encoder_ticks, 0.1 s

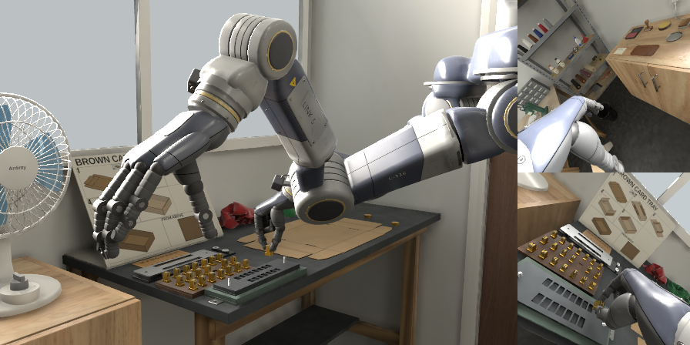R joints 44 53 -88 108 15 -99 83, 483 -181 77, 2 -1 -100, 85 -52 2, 0, tips 15 36 124, 17 57 125, 6 45 62, -10 42 56, -22 41 51. L joints -4 70 48 89 -47 -95 -22, 522 456 263, 0 0 -100, -77 -64 0, 96, tips 15 12 123, 21 -106 124, 4 -106 125, -13 -107 122, -28 -104 102. Torso joints 569. Base. Camera 337 976 406, 15 -98 -13, -99 -15 1
2552,2647,1043,3272,2224,918,2991,0,15,36,124,17,57,125,6,45,62,-10,42,56,-22,41,51,2003,2843,2592,3066,1516,968,1800,96,15,12,123,21,-106,124,4,-106,125,-13,-107,122,-28,-104,102,569,0,0,2048

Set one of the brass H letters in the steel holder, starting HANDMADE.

2554,2644,1038,3269,2220,922,2992,0,16,44,121,18,48,122,6,45,62,-10,42,56,-22,42,51,2003,2843,2592,3066,1516,968,1800,96,15,12,123,21,-106,124,4,-106,125,-13,-107,122,-28,-104,102,569,0,0,2048
